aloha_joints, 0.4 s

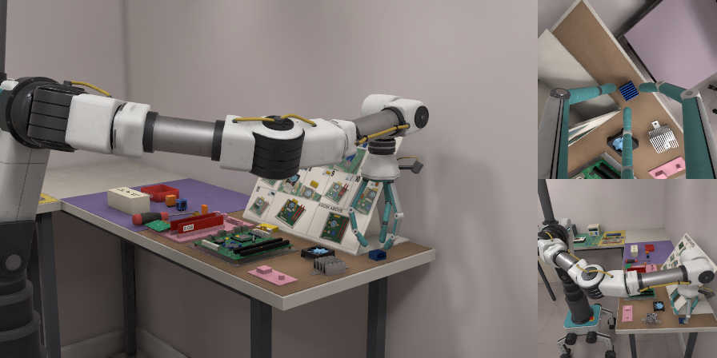R joints 83 49 -64 52 -107 97 -19, 679 -449 39, 0 0 -100, -95 -32 0, 44, tips 0 -28 199, 25 14 199, -25 14 199. Torso joints 267. Base. Camera -541 -1380 510, 67 71 -21, 73 -69 0
[1.447, 0.859, -1.111, 0.899, -1.871, 1.691, -0.339, 0.25, 0.000, -0.028, 0.199, 0.025, 0.014, 0.199, -0.025, 0.014, 0.199, 0.267, 0.000, 0.000, 0.000]

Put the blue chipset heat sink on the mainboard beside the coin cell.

[1.425, 0.867, -1.112, 0.918, -1.871, 1.670, -0.320, 0.25, 0.000, -0.029, 0.199, 0.024, 0.015, 0.199, -0.025, 0.014, 0.199, 0.267, 0.000, 0.000, 0.000]
